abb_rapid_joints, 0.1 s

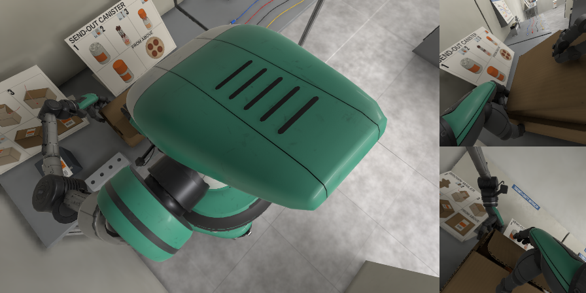R joints 51 13 -106 105 -32 -101 103, 394 67 1031, 68 -2 -73, 73 -3 68, 96, tips 15 -14 122, 21 105 124, 4 106 126, -12 106 122, -28 104 102. L joints 57 31 -68 57 104 -59 -48, 542 122 980, -19 -15 -97, -49 87 -4, 40, tips 16 -10 124, 14 -86 126, 6 -43 74, -10 -40 66, -21 -39 59. Torso joints 446. Base. Camera -105 125 1846, 21 -25 -94, -72 -69 2
T_ROB_R: MoveAbsJ [50.6,13.0,-105.8,105.1,-31.8,-101.3,103.0], vmax, fine, tool0;
T_ROB_R: g_MoveTo 96.0;
T_ROB_R: Set_thumb [15.1,-13.7,122.5];
T_ROB_R: Set_index [20.9,105.4,124.3];
T_ROB_R: Set_middle [4.3,106.0,125.6];
T_ROB_R: Set_ring [-12.5,106.3,122.0];
T_ROB_R: Set_little [-28.1,104.5,102.2];
T_ROB_L: MoveAbsJ [57.3,31.4,-67.7,57.4,103.8,-58.6,-48.3], vmax, fine, tool0;
T_ROB_L: g_MoveTo 39.7;
T_ROB_L: Set_thumb [15.6,-9.8,124.3];
T_ROB_L: Set_index [14.0,-85.8,125.6];
T_ROB_L: Set_middle [5.7,-43.1,73.7];
T_ROB_L: Set_ring [-9.5,-40.0,66.1];
T_ROB_L: Set_little [-21.4,-38.6,59.4];
Set_torso [446.5];
Set_base [0.0,0.0,0.0];

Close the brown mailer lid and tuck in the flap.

T_ROB_R: MoveAbsJ [51.8,13.8,-104.0,104.4,-29.9,-98.8,102.4], vmax, fine, tool0;
T_ROB_R: Set_thumb [15.3,-12.3,123.2];
T_ROB_R: Set_index [20.1,105.8,124.0];
T_ROB_R: Set_middle [4.3,105.9,125.6];
T_ROB_R: Set_ring [-12.5,106.4,121.9];
T_ROB_R: Set_little [-28.0,104.7,102.2];
T_ROB_L: MoveAbsJ [57.3,31.3,-67.7,57.3,103.9,-58.7,-48.4], vmax, fine, tool0;
T_ROB_L: g_MoveTo 23.8;
T_ROB_L: Set_thumb [15.6,-15.3,124.3];
T_ROB_L: Set_index [15.5,-80.2,125.6];
T_ROB_L: Set_middle [6.2,-43.1,72.7];
T_ROB_L: Set_ring [-9.5,-40.5,65.1];
T_ROB_L: Set_little [-21.0,-38.7,58.7];
Set_base [0.0,0.1,0.0];
